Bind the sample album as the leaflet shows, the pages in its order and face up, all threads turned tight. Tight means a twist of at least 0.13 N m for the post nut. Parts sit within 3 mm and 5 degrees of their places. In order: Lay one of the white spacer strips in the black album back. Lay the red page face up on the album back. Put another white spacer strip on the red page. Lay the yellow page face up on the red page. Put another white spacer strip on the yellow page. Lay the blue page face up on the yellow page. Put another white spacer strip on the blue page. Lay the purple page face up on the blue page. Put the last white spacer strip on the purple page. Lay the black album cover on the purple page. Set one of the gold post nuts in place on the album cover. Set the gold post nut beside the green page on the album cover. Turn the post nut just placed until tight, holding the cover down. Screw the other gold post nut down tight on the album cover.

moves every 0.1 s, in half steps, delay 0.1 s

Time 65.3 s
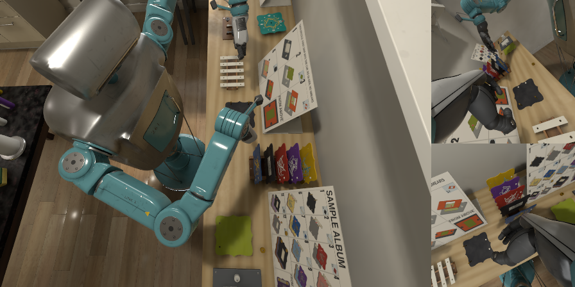C571 R518655322494563578541572445029t515524624i521569626m504568625e470627240 L515658399500600499483501599022t516481608i517430607m506457573e456611464

R492512550531546537500t500508498i500495498m500497499 L484570525502526501500t500501499i500499500m500500499
R495520542526540533500t500503500i500499500m500499500 L492574512502514501500t500499500i500499500m500500501
R496532533522534528500t500504499i500496499m500498499 L497578505
R497550519514522519500t501508498i500494499m500497499 L500580500
R499568509506510509500t500499500i500501500m500501500 L500580500
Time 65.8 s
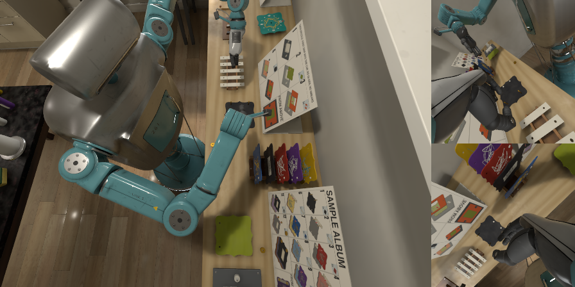C571 R516660333509542590498591458020t515529623i521564625m504566625e472636245 L511677404499600500501500600019t516477607i517429607m506457574e456612464

R499580502 L500580500
R500586500t499495502i500505501m500502501 L500580500
R500586500 L500578500
R501588498 L502572501
R499584497 L500558500
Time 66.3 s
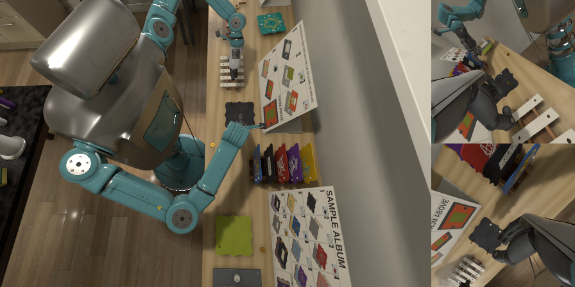C571 R516681334510541591495591460023t515528624i521566625m504567625e468648245 L512698404499600500501500600019t516477607i517429607m506457574e463617463

R499580497 L500540500
R500564500 L500520500
R500546500
R500524500
hold
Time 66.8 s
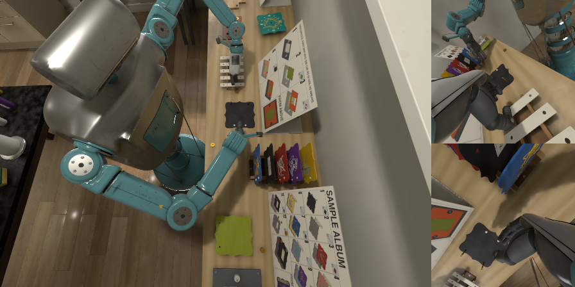C571 R516698334510541591496591460024t515528624i521566625m504566625e465657246 L512706404500600500501500600019t516477607i517429607m506457574e466620462

hold
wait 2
L500510500
L500522500
L498536499
L500542500
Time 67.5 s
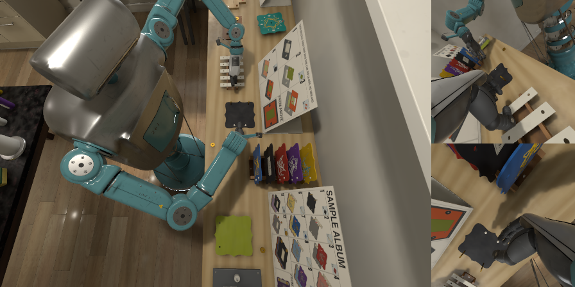C571 R516699334511541591496591459024t515528624i521566625m504566625e465657246 L512709404499600500501500600019t516477607i517429607m506457574e467621462

L499542502
L499538502t501497500i500503500
L500526500t501495500i500505500
L500516500
L500508500i500505500
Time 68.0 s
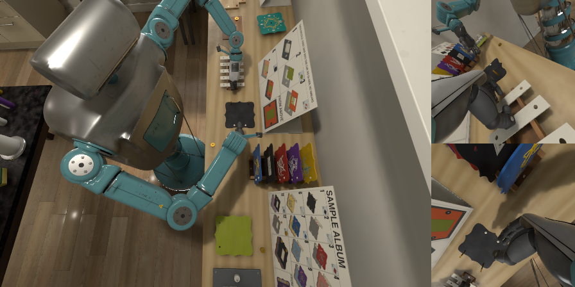C571 R516699334511541591496591459024t515528624i521566625m504566625e465657246 L511718404499600500501500600014t517474607i517433608m506457574e470625461

Li500505500
Lt500499500
Lt500498500i500505500
Lt500497500i500505500
Li500501500
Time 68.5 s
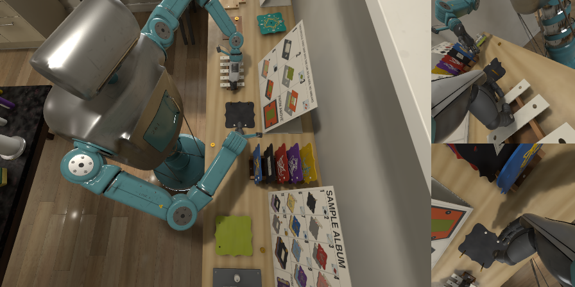C571 R516699334511541591496591459024t515528624i521566625m504566625e465657246 L511719404500600500501500600008t517471607i518438608m506457574e471626461

Lt500499499i500502499m500500499
Lt500497497i501504497m500500497
Lt500495497i501506496
Li501506497m500500497
Lt500494498i501508497m500500497
Lm500500497
Lm500500497
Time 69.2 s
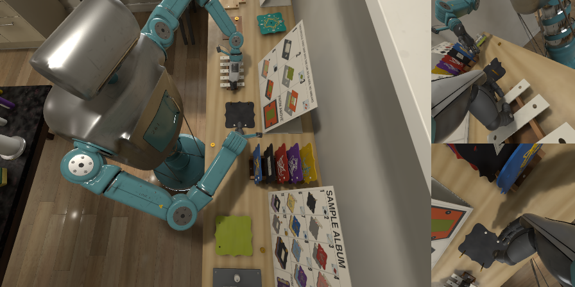C571 R516699334511541591496591459024t515528624i521566625m504566625e465657246 L511719404500600500501500600008t517470607i518438608m506457570e471626461

L500496500
L500488500m500500497
L502476497
L504466490m500500497
L508462472
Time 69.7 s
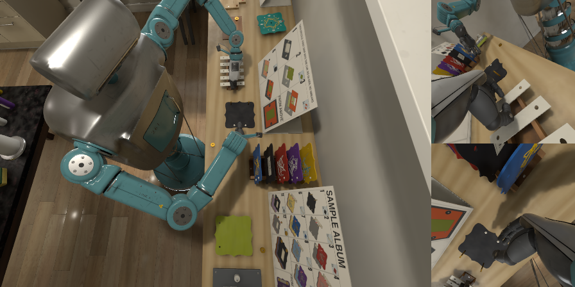C571 R516699334511541591496591459024t515528624i521566625m504566625e465657246 L512716404500600500501500600008t517470607i518438609m506457566e470625461

L517466447498502499500
L523474422m500499498
L530484405500502500500
L527492406
L524498421
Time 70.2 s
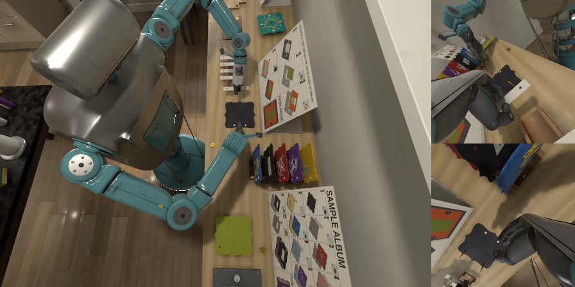C571 R516699334511541591496591459024t515528624i521566625m504566625e465657246 L516708388500600500502500600008t517470607i518438609m506456563e476629458

L517504447
L508508472
L502508489
L499504497500502500500
hold
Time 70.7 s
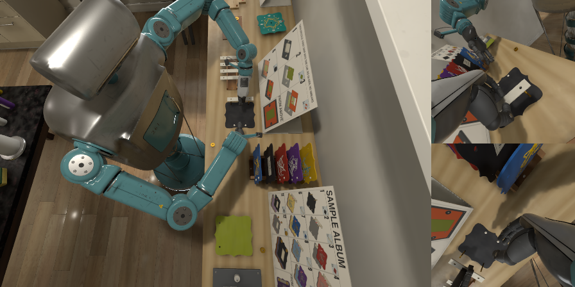C571 R516699334511541591496591459024t515528624i521566625m504566625e465657246 L520709376500600500502500600008t517470607i518438609m506456563e484636453

hold
hold
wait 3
L500504500
L500508500
L500514500502500501500
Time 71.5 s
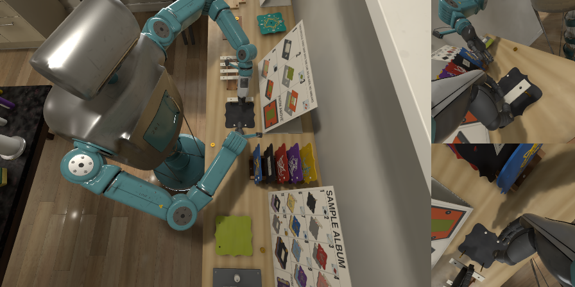C571 R516699334511541591496591459024t515528624i521566625m504566625e465657246 L520710376500600500503500600008t517470607i518438609m506456563e484637453

L500518500
L500518500
L501518498
L500516500e505502496
L500514500e509498494
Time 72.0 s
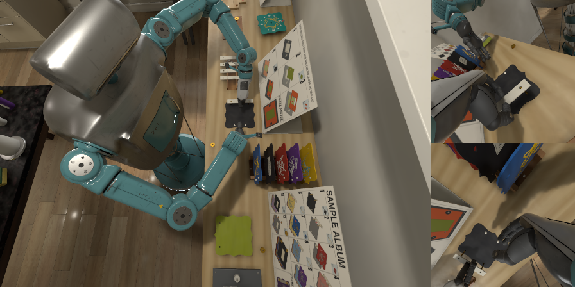C571 R516699334511541591496591459024t515528624i521566625m504566625e465657246 L520714376499600501503499600008t517470607i518438609m506456563e485639452

L500510500e505500496
L500506500
hold
hold
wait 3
L500506500
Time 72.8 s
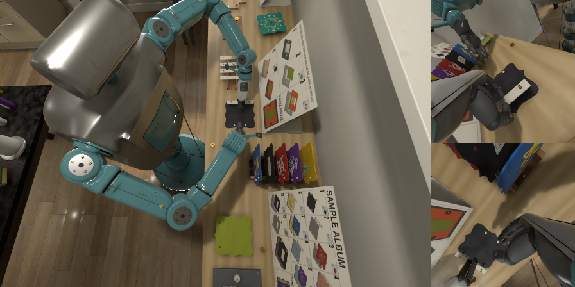C571 R516699334511541591496591459024t515528624i521566625m504566625e465657246 L520716376499600501503499600008t517470607i518438609m506456563e486639451

L500512500
L500518500
L500522500t500495497i501505497
L500520500t500498499i500502499
L500514500t500501500i500499500
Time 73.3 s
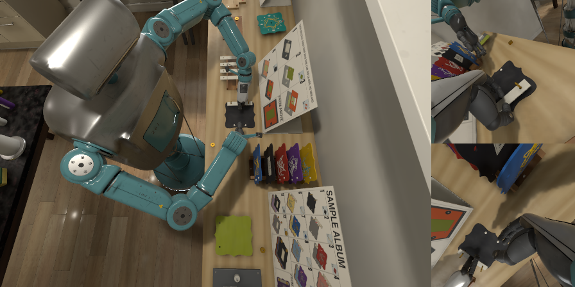C571 R516699334511541591496591459024t515528624i521566625m504566625e465657246 L520720376499600501503499600008t517470607i518438609m506456563e486640451

Lt500502500
L500498500t500503500i500498500
L500484500t499505500i499494500m500501503
L500468500i499493499m500501507
L500452500t500503499m500501509
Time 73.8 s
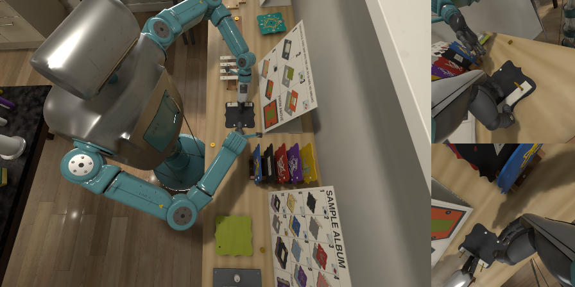C571 R516699334511541591496591459024t515528624i521566625m504566625e465657246 L520719376499600501503499600014t517474607i517434609m506456564e486640451

L500442500t500501499
L500450500m500500505
L500466500
L500484500
hold
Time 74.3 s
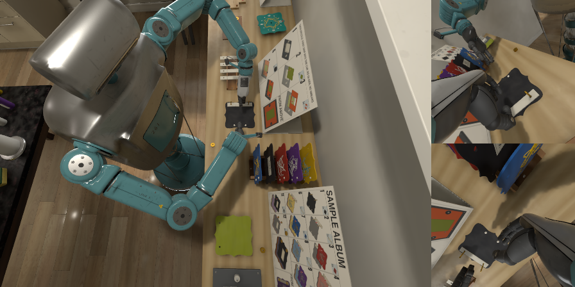C571 R516699334511541591496591459024t515528624i521566625m504566625e465657246 L520708376500600501503499600017t517476606i517430608m506457573e484636453

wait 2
Lt501502504i500497506m500500505
Lt501511514i500486515m499497521
Lt502524517i501472516m498476542
Lt501531512i503469509m498445545
Lt500526504i505480502m499447530
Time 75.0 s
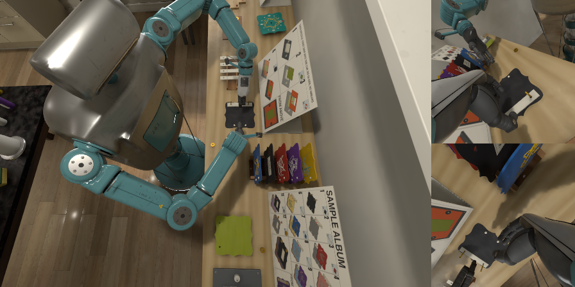C571 R516699334511541591496591459024t515528624i521566625m504566625e465657246 L520708376499600501503499600049t518492622i517408624m505447606e484635453

Lt497514500m500459510
Lt497506499i502498500m500481500
hold
hold
hold
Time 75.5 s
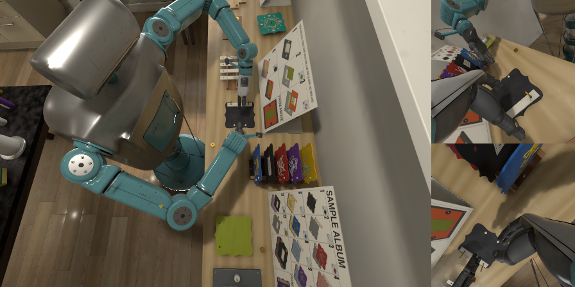C571 R516699334511541591496591459024t515528624i521566625m504566625e465657246 L520708376499600501503499600096t516512623i521395624m504394625e484635453

hold
Le496516500
Le493522500
Le491526499
Le489528498
L500500500e489528498
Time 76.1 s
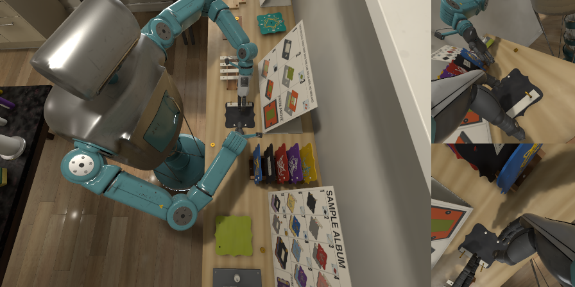C571 R516699334511541591496591459024t515528624i521566625m504566625e465657246 L520707376499600501503499600096t516513623i521395625m504394625e483639453

Le490528496
Le489532495
Le487538494
Le483544494
L500500500500502500500e483550489
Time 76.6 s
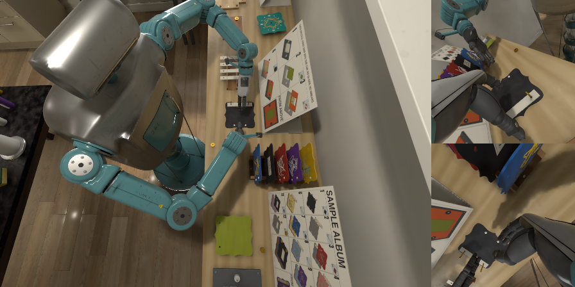C571 R516699334511541591496591459024t515528624i521566625m504566625e465657246 L520707376499600501503499600096t516513623i521395625m504394625e479647453

Le480556483
Le479562477
Le476568471
Le476570463
Le479562463
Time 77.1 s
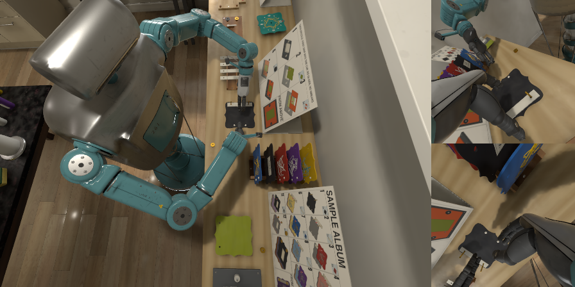C571 R516699334511541591496591459024t515528624i521566625m504566625e465657246 L520707376499600500504500600096t516513623i521395625m504394625e473663448

hold
L500500500
hold
hold
R490488501t500502500i500499500m500498500 L502484497500498500500t500498501i500502501m500502500
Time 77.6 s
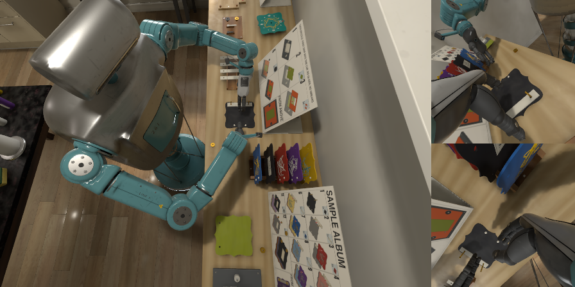C571 R516699334511541591496591459024t515528624i521566625m504566625e465657246 L520708376499600501504499600096t516513623i521395625m504394625e471671443

R478474500t500504500m500499500 L505466492499494502500t500492502i500508501m500508500
R465456495501498498500t501508498i500496499m500498499 L512442477498484503500t499488501i500512501m500512500e525500487
R455440485502496494500t500501500i500500501m500499500 L521426456496474507500t499487501i500512500m500512500
R453432465502490485500t500498500i500500501 L535416434494462510500t500490500i500510499m500512500
R458430443503482476500 L543414421490452512500i500510500m500512500
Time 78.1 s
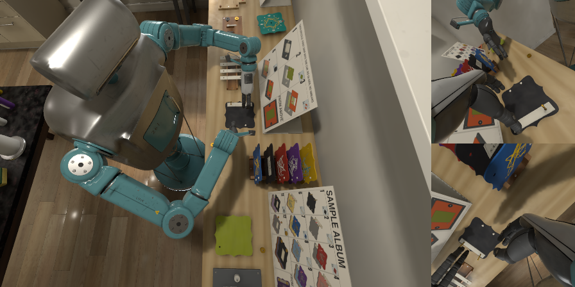C571 R508688332511540591500592460017t515532624i521564625m504565625e463655241 L524694369496600498490501599077t515500626i521409626m504407625e476670441

R465434421503474469500 L545416415490446512500t500497498i500511500m500512500
R469436407505470463500 L544418412490446512500t500492499i500512500m500512500
R472438402505468458500 L546430409488444511500t500489500i500512500m500512500
R474440400505468458500 L549444405487440513500t500488500i500512500m500512500
R472438402505468458500 L551462402486438515500t500488500i500512500m500512500e545504400
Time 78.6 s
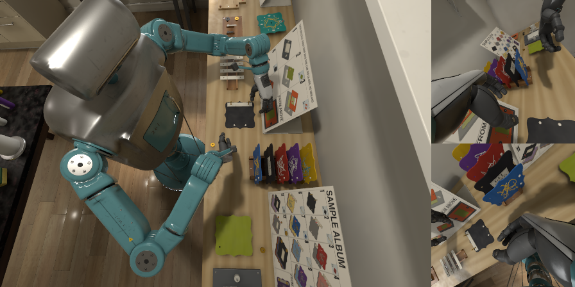C571 R499670309500535594538587468020t515529624i521565626m504564625e447648219 L536674346488598485443506582048t515488624i521426626m504425625e494670424

R472438402507468459500 L553476398487436513500t500489500i500506500m500505500
R475442406506470461500 L554484397487434513500t500490500i500505500m500505500
R478448415504474464500 L552488396489434514500t500490500m500504500
R483460437504480472500 L552490396489436514500t500499499i500504499m500503499
R488474459505486482500 L549492401487438513500t500499500i500501500m500502500
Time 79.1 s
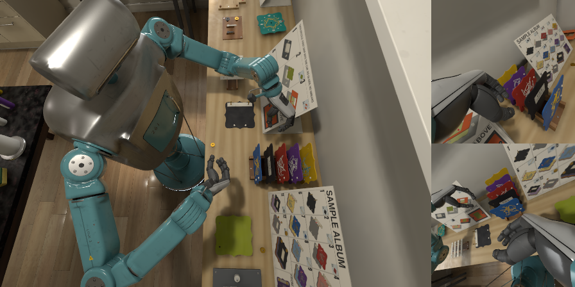C571 R493655285488533594572568485020t515529624i521565626m504564625e422641205 L550667318489594467407502537022t515473624i521436626m504436625e504669396

R494488480503492492500 L541502417489448510500t500499500e510474421
L531512439493460507500t500495500i500502500m500501500e514470456
L520518468495476504500t500499500i500499500m500501500e509480487
L508520488t500499500i500501500e503494502
L501514498t500499500i500499500m500499500
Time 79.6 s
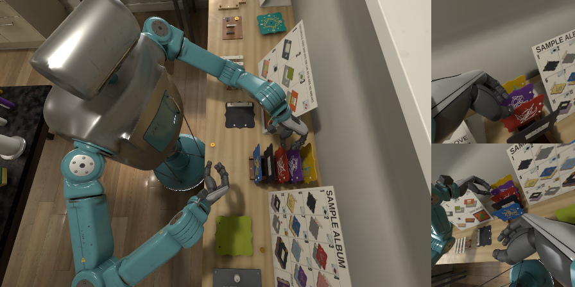C571 R491653281485532594576564490020t515529624i521565626m504564625e417640204 L559668301496591458400496502019t515471624i521438625m504437625e508662378

L500508500500500500500m500499500
hold
hold
hold
L500508500
L501518498e501502510
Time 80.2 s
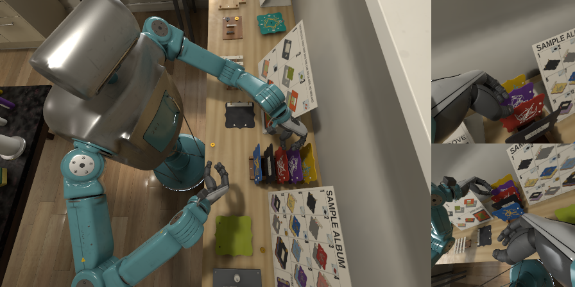C571 R491653281485532594576564490020t515529624i521565626m504564625e417640204 L559670301496591458400496501018t516470624i521437625m504436625e508662379

L501532498e500506512
L500544496e495514508
L500548493e493514507
L501546491e494510506
L499538490499498502500
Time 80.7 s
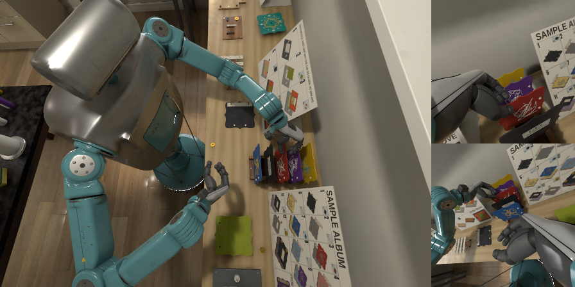C571 R491653281485532594576564490020t515529624i521565626m504564625e417640204 L559679300496591458400496501018t516470624i521437625m504436625e507664381

L496530491t500498500i500503500m500503500
L498518492500500500500t500496500i500505500m500505500
L500510496i500505500m500505500
Lt499496500i500505500m500505500
Lt499496500i500505500m500505500
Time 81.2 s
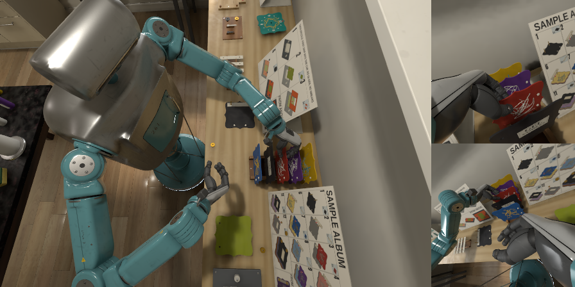C571 R491653281485532594576564490020t515529624i521565626m504564625e417640204 L559685298495591458400495501010t516467624i521442625m504441625e505666380

Li500505500m500505500
Lt500496500i500506500m500505500
Lt500496500m500505500
Lt500496500
Lt501494498i500506498m500502499
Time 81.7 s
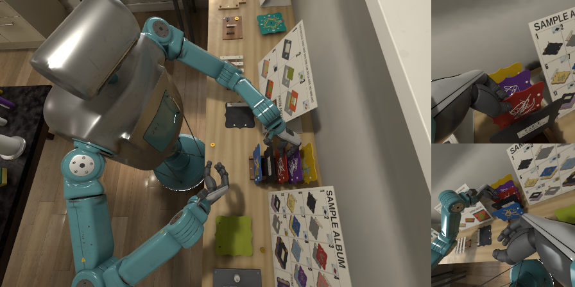C571 R491653281485532594576564490020t515529624i521565626m504564625e417640204 L559685298495591458400495501000t515463625i521448626m504448626e505666380

Lt502480491i499515493m500506496
Lt504468483i498522488m501510493
Lt505465481i496523487m501511493
hold
L501494498i497523488m500511494
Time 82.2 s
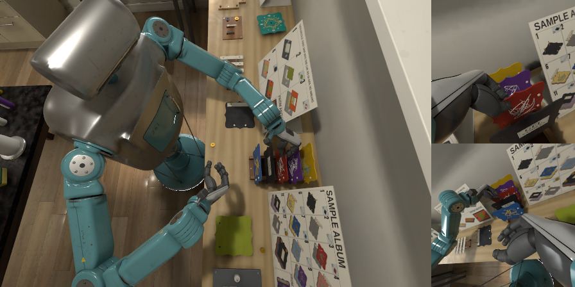C571 R491653281485532594576564490020t515529624i521565626m504564625e417640204 L559685298495591458400495501000t515461624i521450625m505449624e505666380

L501484498
L500464500i497524487
L502442501
L504420500
L506402499
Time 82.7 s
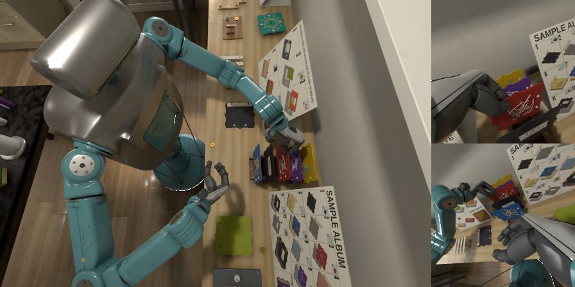C571 R491653281485532594576564490020t515529624i521565626m504564625e417640204 L559676298496591458400496501000t514460624i521450625m503449624e507664379

L504388500e534426488
L503380499e539404499
L495390511497500505500e533414512
L480418528491498513500e520450520
R505502503 L460456548486498522500
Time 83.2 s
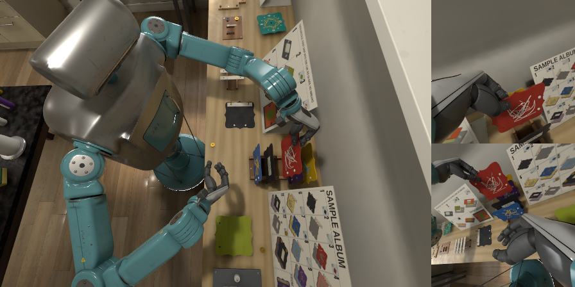C571 R491653281485532594576564490020t515529624i521565626m504564625e417640204 L559648299494590456400493501000t514460623i521450625m502449624e515644378

R512504508 L440492568481498530500
R522508514 L427518581476496537500e485558576
R532512520 L422528585475496539500e481548604
R539514525 L419532586474496540500e473540620
R540516526 L416532587476496542500e460548615
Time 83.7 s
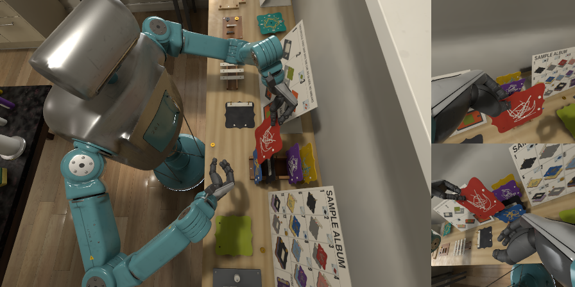C571 R497655285485532594576565490020t515529624i521565626m504564625e422642205 L541647317472574439406466501000t514460623i521450625m502449624e514652395

R540516526 L417532585476496542500
R539514525 L421530580475498539500
R532512520 L434526567480498532500
R522508514 L453518548486498522500
R512504508 L473510528493500515500
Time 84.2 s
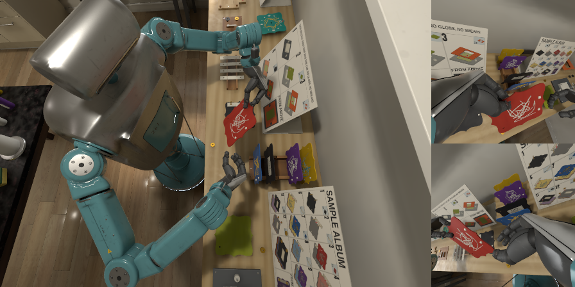C571 R506659291485532594576565490020t515529624i521565626m504564625e433646210 L520653337455548425421439508000t514460623i521450625m502449624e499664421

R505502503 L488506511
hold
hold
hold
hold
R495502508500502500500
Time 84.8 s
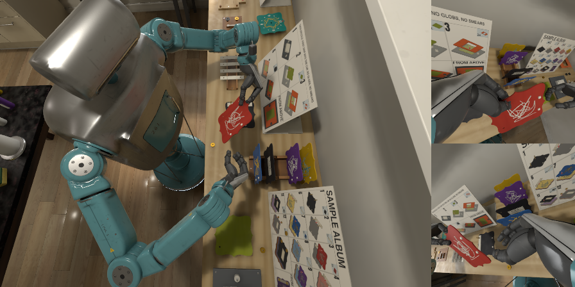C571 R507659292485532594576564490020t515529624i521565626m504564625e435646211 L518654339453545424424436510000t514460623i521450625m502449624e495666425

R489504521499504502500
R482508536501508503500
R477512547500510504500
R479514551501508503500e508502505
R486514548501506503500t500502500i500495499m500497500
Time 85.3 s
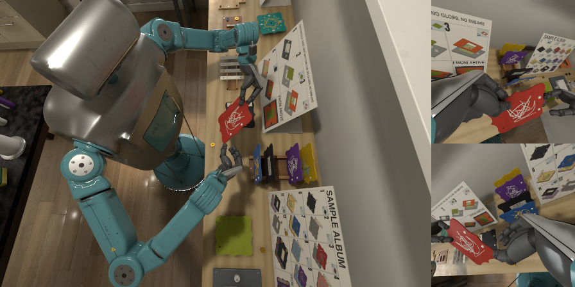C571 R503661300490532594574566485020t515529624i521565626m504564625e435647212 L518654339453545424424436510000t514460623i521450625m502449624e495666425

R492512538t500504500i500493499m500495500
R496510528500500500500t500504500m500495500
R498506518t500504500i500495500m500495500
Rt500504500i500496500m500495500
R499502502t500504500i500496500m500495500
